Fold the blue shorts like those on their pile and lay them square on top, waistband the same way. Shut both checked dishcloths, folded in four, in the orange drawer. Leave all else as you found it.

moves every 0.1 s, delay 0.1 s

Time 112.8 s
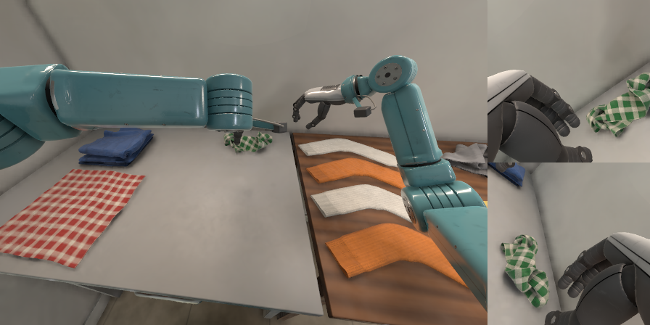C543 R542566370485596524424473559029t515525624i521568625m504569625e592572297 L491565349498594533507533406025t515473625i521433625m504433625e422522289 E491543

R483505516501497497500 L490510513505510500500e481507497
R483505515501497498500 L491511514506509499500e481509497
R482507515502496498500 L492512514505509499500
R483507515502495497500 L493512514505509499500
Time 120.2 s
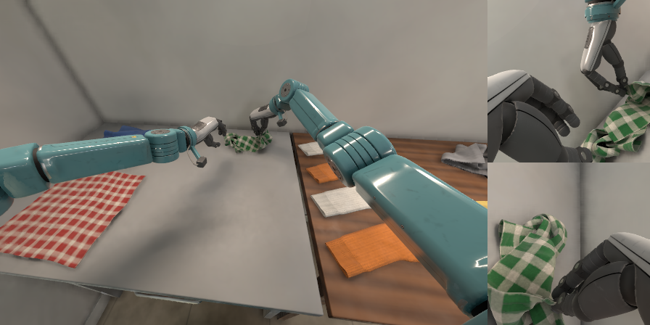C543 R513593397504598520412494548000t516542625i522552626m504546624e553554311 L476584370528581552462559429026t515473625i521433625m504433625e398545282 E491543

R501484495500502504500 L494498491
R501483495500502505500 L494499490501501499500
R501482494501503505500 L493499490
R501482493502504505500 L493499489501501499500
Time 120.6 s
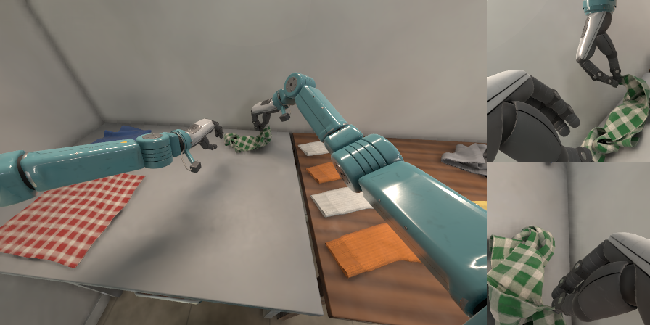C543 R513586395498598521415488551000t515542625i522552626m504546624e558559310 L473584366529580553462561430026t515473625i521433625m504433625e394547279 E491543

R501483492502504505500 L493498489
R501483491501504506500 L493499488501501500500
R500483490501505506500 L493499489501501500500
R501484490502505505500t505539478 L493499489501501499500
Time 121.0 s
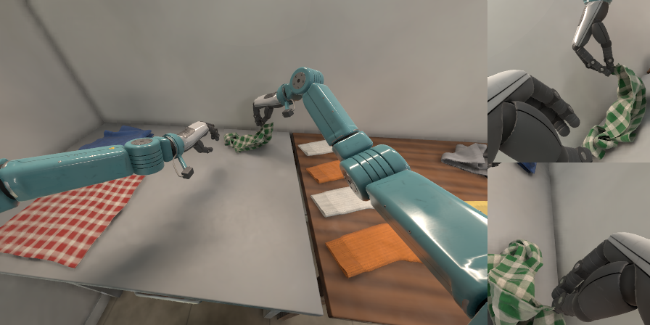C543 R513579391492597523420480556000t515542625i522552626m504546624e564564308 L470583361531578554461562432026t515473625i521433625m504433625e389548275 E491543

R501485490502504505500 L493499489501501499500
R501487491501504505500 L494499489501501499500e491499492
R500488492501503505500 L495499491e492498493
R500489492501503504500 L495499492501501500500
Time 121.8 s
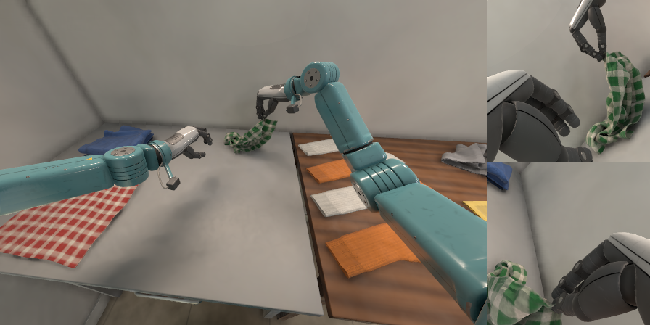C543 R513569385483595528428469562000t515542625i522552626m504546624e570569306 L466582354533577555460564434026t515473625i521433625m504433625e383548269 E491543

hold
hold
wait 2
R500497497500502500500 L499501497
R500494494501504501500 L498501495500501499500
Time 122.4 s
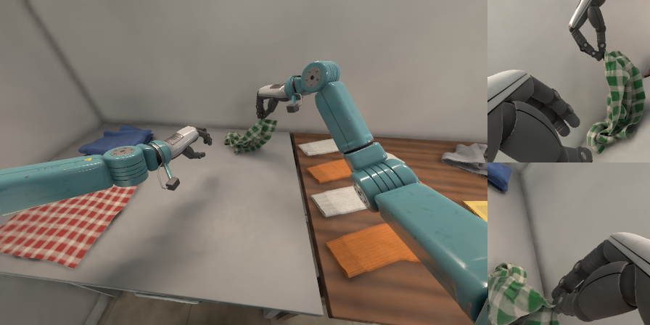C543 R513569384483595528429469563000t515542625i522552626m504546624e570569306 L466582354533577555460564434026t515473625i521433625m504433625e383548269 E491543

R500492491501505501500 L496501493
R500491489500506502500 L496501492500501500500
R500491488500507502500 L497502491
R500490487500507502500 L497503491500501500500
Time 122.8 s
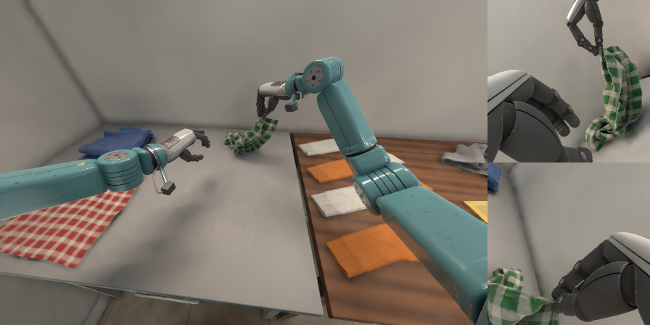C543 R513565380484594530435467569000t515542625i522552626m504546624e572571304 L465582351534577555460564435026t515473625i521433625m504433625e380549266 E491543

R499489486501507502500 L496503491
R499489485501508502500e505502498 L495502490500501500500
R499489484500508503500 L495502489500501500500
R500489483500508503500 L496502488500502500500
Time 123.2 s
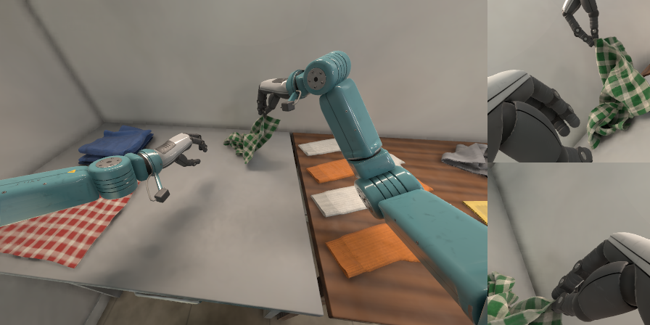C543 R513560374484593533445464575000t515542625i522552626m504546624e573572304 L463583346535577554459564435026t515473625i521433625m504433625e378550263 E491543

R500490482500509502500 L495503489
R500491481501509502500 L495503489500501500500
R499492480501508502500 L495503489500501500500
R500493480500508501500 L495502488500502500500
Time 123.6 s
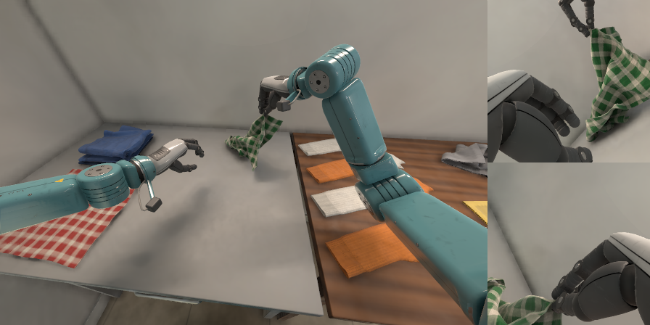C543 R513556366485592536456461581000t515542625i522552626m504546624e573574303 L461584342536577554458564436026t515473625i521433625m504433625e375551259 E491543

R499494479500508501500 L495502488
R499494479501508501500 L495502488500501500500
R500495479501507501500 L495502490500501500500
R500496480500507502500 L496502490
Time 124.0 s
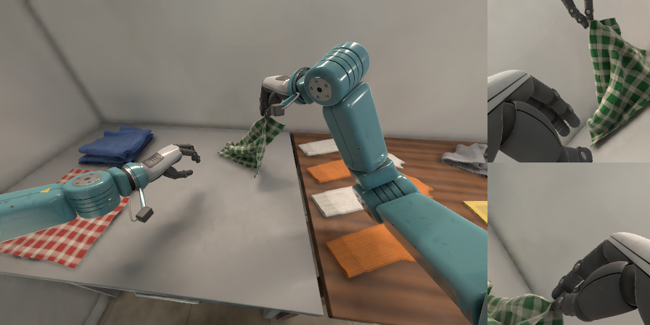C543 R513554357488591539466459585000t515542625i522552626m504546625e572575303 L459585337536577553457564437026t515473625i521433625m504433625e372552254 E491543

R499497481500507502500 L496503490500501500500
R499497482500507501500 L496503490
R499497483500506500500 L496502492500501500500
R500497484500505501500 L497501493
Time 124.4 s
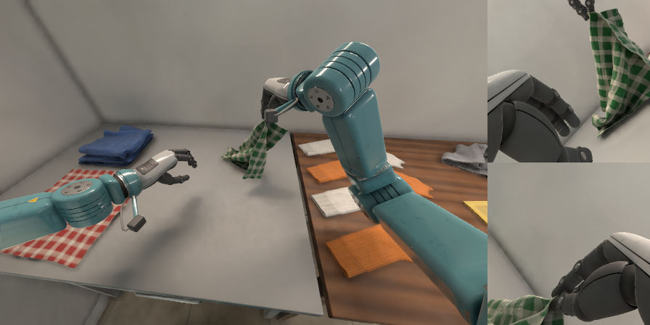C543 R513552349490591540475458588000t515543625i522552626m504546625e570575303 L457586333537576553456564438026t515473625i521433625m504433625e371552250 E491543

R500498486500505501500 L497501493500501500500
R500499489500504501500 L498502494
R500499493500502500500 L498501497
L499500499
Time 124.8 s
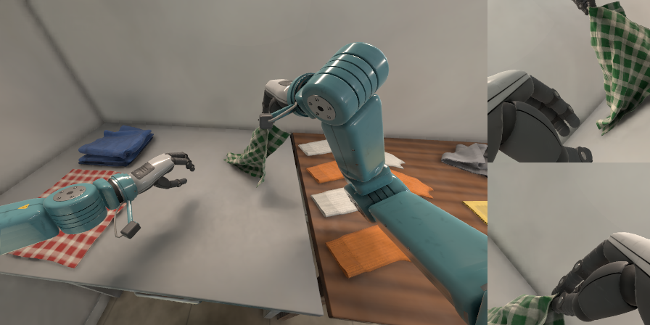C543 R513552345491591541481458589000t515543625i522552626m504546625e568575304 L456587330538576552455564438026t515473625i521433625m504433625e370553248 E491543

hold
hold
hold
hold
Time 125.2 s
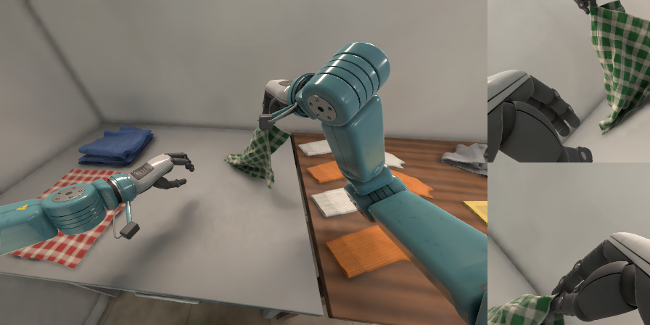C543 R513552344491591541481458589000t515543625i522552626m504546625e568574304 L456587330538576552455564438026t515473625i521433625m504433625e369552248 E491543

hold
R500496500e498497499 L500497500e500497499
R500490499501501500500e496493496 L500490499e501496496
R500483498e495488493 L500483499e502494493
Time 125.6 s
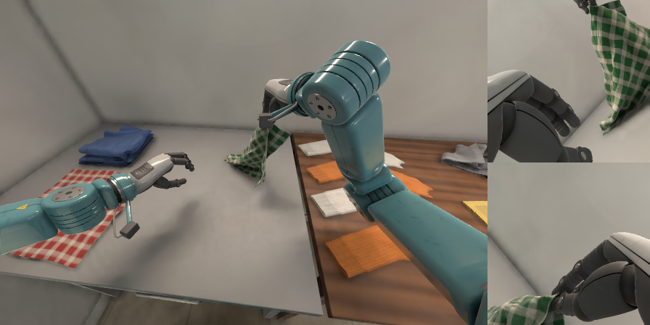C543 R513551345491591541481458589000t515543625i522552626m504546625e567574304 L456586331538576552455565438026t515473625i521433625m504433625e370553248 E491543

R500478498e495483492 L500478499e503490493
R500474500e494478493 L500474500e503486494
R500473500e495477494 L500473500e503483494
R500476500e497479493 L501476500501501500500e503483495
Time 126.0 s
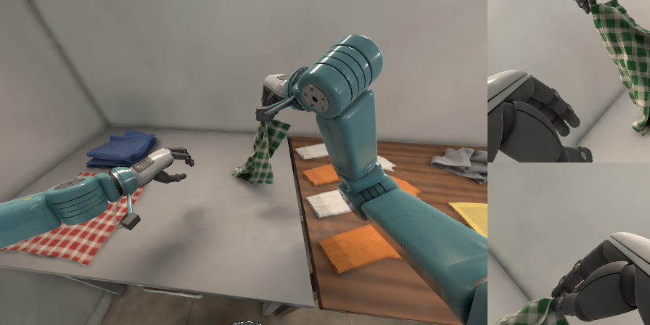C543 R512549349491590542481457589000t515543625i522552626m504546625e564575305 L455584335538576552455564438026t515473625i521433625m504433625e370556249 E491543

R500479500e498480492 L501479500e503483496
R500480500e499481492 L500480500500500500500e503483496
R500479500e499480492 L499479500e503483496
R499479500e499480492 L500479500e503483496
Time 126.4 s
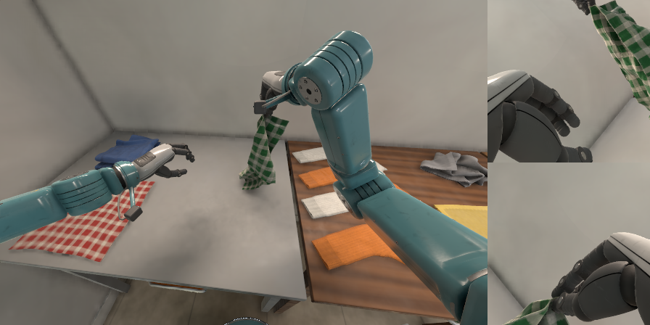C543 R512549352491590542481457589000t515543625i522552626m504546625e563576306 L455585338538576553455565439026t515473625i521433625m504433625e371559251 E491543

R500479500e499480492 L500479500e504482496
R500479500e498480492 L500479500e503481496
R500479500e498480493 L500478500e503481497
R500479501e498480494 L500480500e503482497
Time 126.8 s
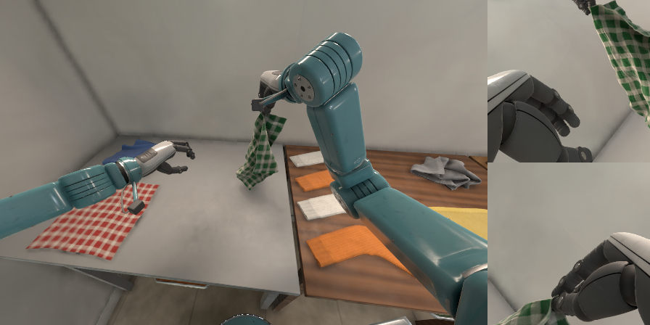C543 R511550357491590542481457588000t515543625i522552626m504546625e561576307 L454585343538576553455565439026t515473625i521433625m504433625e372560253 E491543

R500480501e498481494 L500481501e503483497
R500481501e497482493 L500481501e504484497
R500484501e497484492 L500484500e504486496
R500489501e498489491 L500490500499500500500e504491496
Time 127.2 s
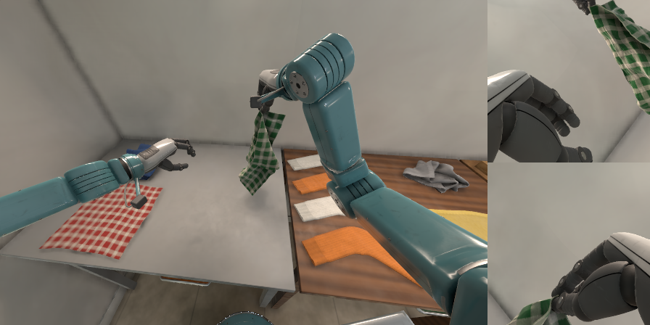C543 R511551360491590542481457589000t515543625i522552626m504546625e560577307 L454586346538576553455565439026t515473625i521433625m504433625e373562255 E491543

Re497496494 Le503498498
hold
R499501501
R500499500500500500500
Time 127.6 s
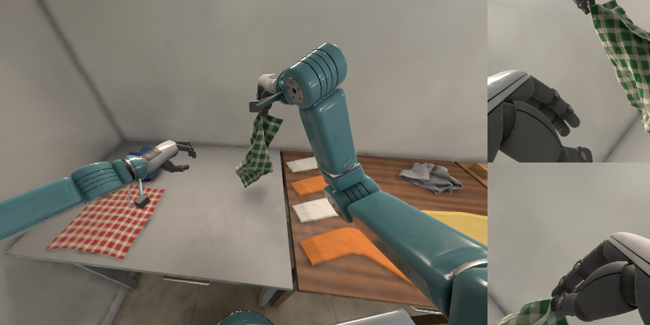C543 R510553361491591542481457589000t515543625i522552626m504546625e559579306 L453588347538577552455564438026t515473625i521433625m504433625e374564255 E491543

hold
hold
hold
hold
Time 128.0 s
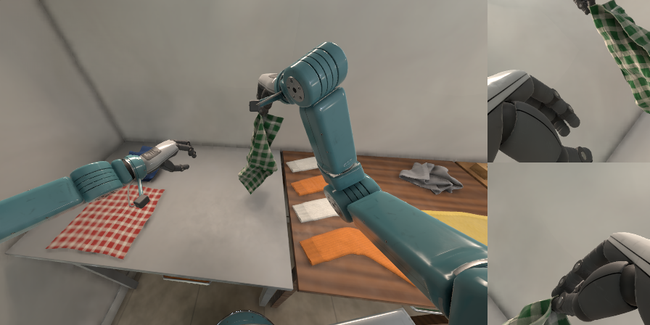C543 R510553361491591541481458589000t515543625i522552626m504546625e559579306 L453588347538577552455564438026t515473625i521433625m504433625e374564255 E491543

hold
hold
hold
hold
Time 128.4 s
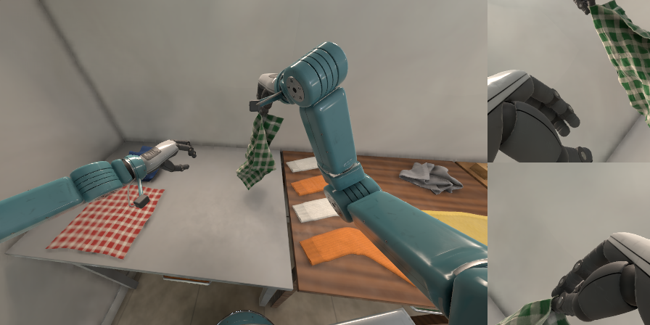C543 R510553361491591542481458589000t515543625i522552626m504546625e559579306 L453588347538577552455564438026t515473625i521433625m504433625e374564255 E491543

hold
hold
hold
hold
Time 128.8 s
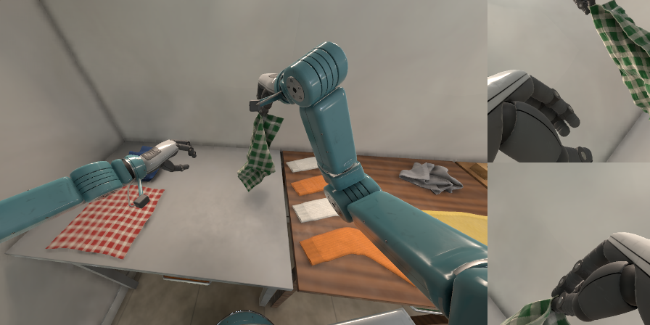C543 R510553361491591542481458589000t515543625i522552626m504546625e559579306 L453588347538577552455564438026t515473625i521433625m504433625e373564255 E491543

hold
hold
hold
L502502498500501500500
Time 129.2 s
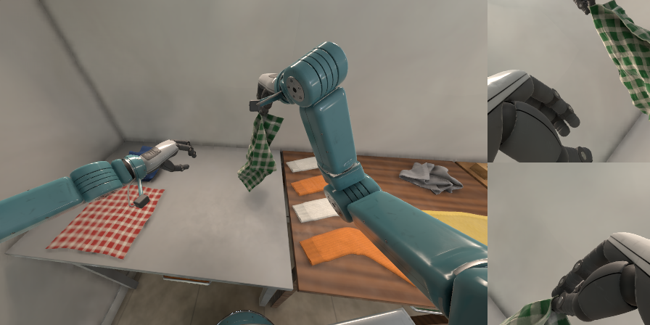C543 R510553361491591542481458589000t515543625i522552626m504546625e559579306 L453588347538577552455564438026t515473625i521433625m504433625e373564255 E491543

L505504496500503500500
L508506495500504500500
L509507495501504500500
L510509494501505499500
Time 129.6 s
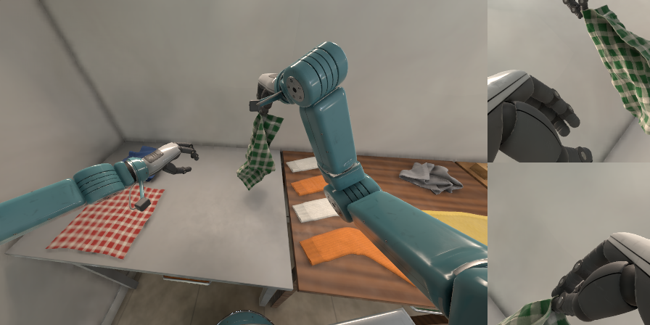C543 R510553361491591542481458589000t515543625i522552626m504546625e559579306 L456590345540576550452565441026t515473625i521433625m504433625e374565256 E491543

L511509493500505499500
L512509492500506500500
L513510492500506500500
L513510492500506499500
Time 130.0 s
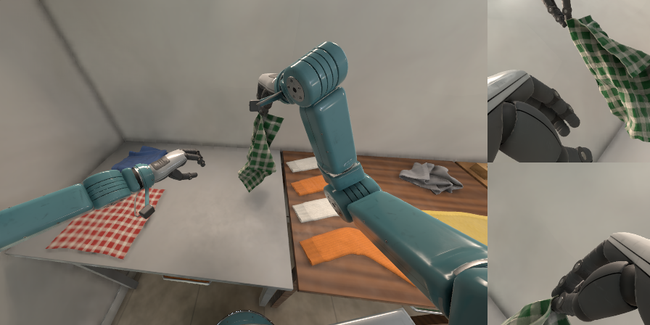C543 R510553361491591542481458589000t515543625i522552626m504546625e559579306 L461594342544576548448565445026t515473625i521433625m504433625e375565257 E491543

L513511492500506499500
L512511491501507500500
L513510491501507500500
L513510492500506499500
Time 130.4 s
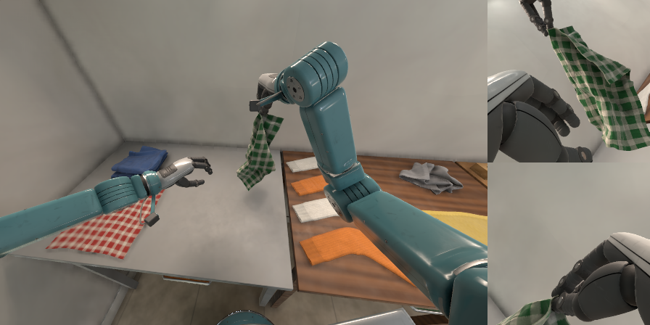C543 R510553361491591542481458589000t515543625i522552626m504546625e559579306 L467599338550575543443566451026t515473625i521433625m504433625e376566259 E491543

L513510492500506499500
L512510492500506500500
L511509493501506500500
L510508493501505500500
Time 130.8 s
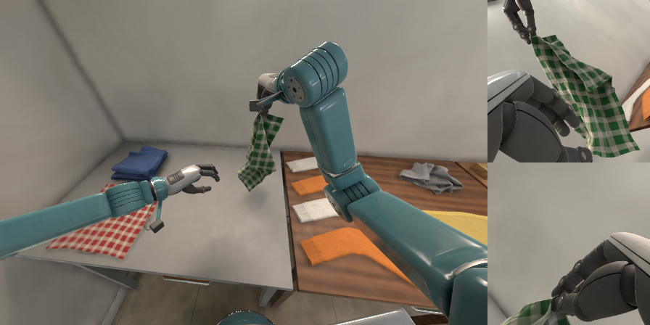C543 R510553361491591542481458589000t515543625i522552626m504546625e559579306 L473603334554574539440567456026t515473625i521433625m504433625e378567261 E491543

L509508494500504500500
L508507495500504500500
L507505496500504500500
L505503497
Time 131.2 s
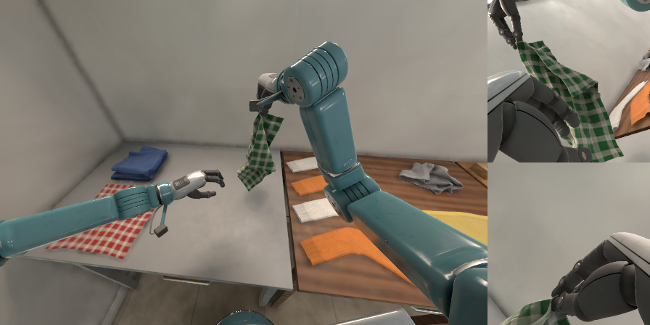C543 R510553361491591542481458589000t515543625i522552626m504546625e559579306 L476606332556574536437567460026t515473625i521433625m504433625e380567263 E491543

hold
hold
hold
hold
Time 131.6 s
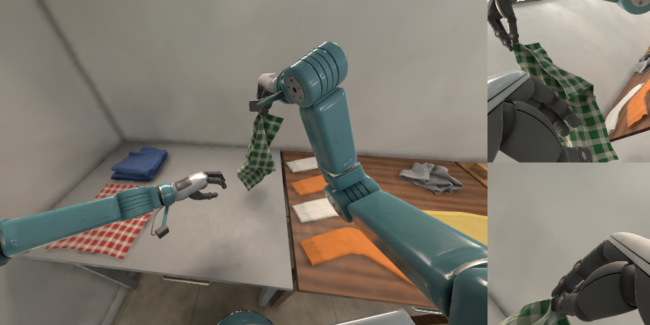C543 R510553361491591542481458589000t515543625i522552626m504546625e559579306 L477606332557574536437567461026t515473625i521433625m504433625e380567264 E491543

hold
hold
hold
hold
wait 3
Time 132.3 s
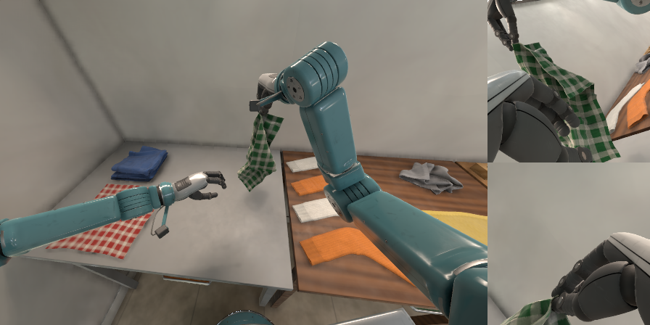C543 R510553361491591542481458589000t515543625i522552626m504546625e559579306 L477606332556574536437567461026t515473625i521433625m504433625e380567264 E491543

hold
hold
hold
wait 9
L500498502497499498500t500503500i500497500m500497500
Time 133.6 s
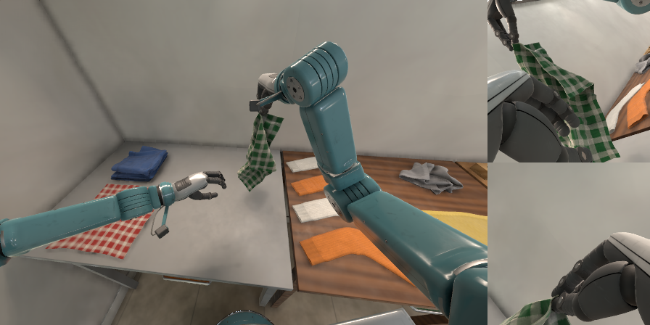C543 R510553361491591542481458589000t515543625i522552626m504546625e559579306 L477606332556574536437567461026t515473625i521433625m504433625e380567264 E491543

L500495504494498496500
L500494506492497495500
L500494507491496495500
L500493507490496495500
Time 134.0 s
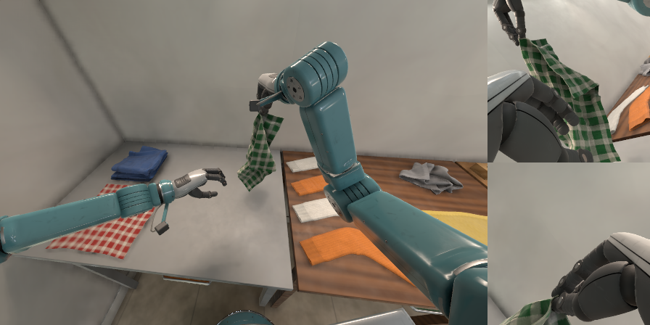C543 R510553361491591542481458589000t515543625i522552626m504546625e559579306 L477604333560574531442566453031t515476625i521430625m504430625e380566265 E491543

L500492507489496494500
L500492507488496494500
L500492508488495493500
L501492508487495493500
